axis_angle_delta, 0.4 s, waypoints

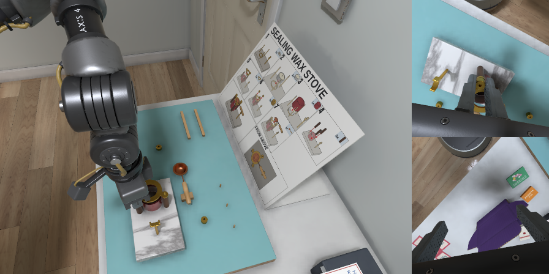R 451 -125 362, 0 0 -100, 36 93 0, 110. L 408 295 111, 0 0 -100, -37 93 0, 15. Base. Camera 512 15 663, 9 62 -78, 100 -9 4

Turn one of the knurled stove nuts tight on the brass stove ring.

right position: 0.0 -0.1 0.0; rotation: 0.24 0.95 0.18 0.5
left position: 0.1 0.0 0.0; rotation: 0.00 0.00 1.00 35.6; gripper: 3.0
base: 0.0 0.0 0.0
